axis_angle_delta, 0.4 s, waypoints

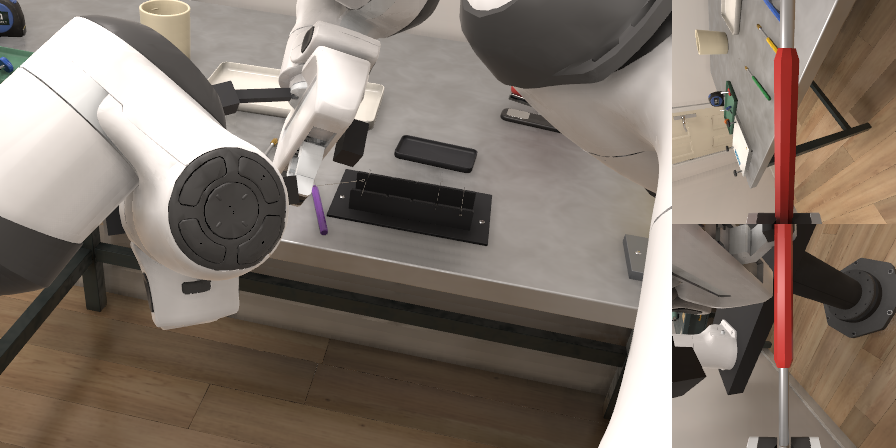R 551 -53 129, -80 -10 -59, 51 40 -76, 7. L 462 48 135, 67 53 -52, -41 -32 -85, 8. Camera -57 -245 516, 81 20 -56, 29 -95 8

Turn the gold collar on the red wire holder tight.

right position: -0.1 0.1 0.0; rotation: -0.25 0.78 0.58 0.2; gripper: 2.2
left position: -0.1 0.0 0.1; rotation: -0.04 -0.85 -0.53 0.4; gripper: 0.0
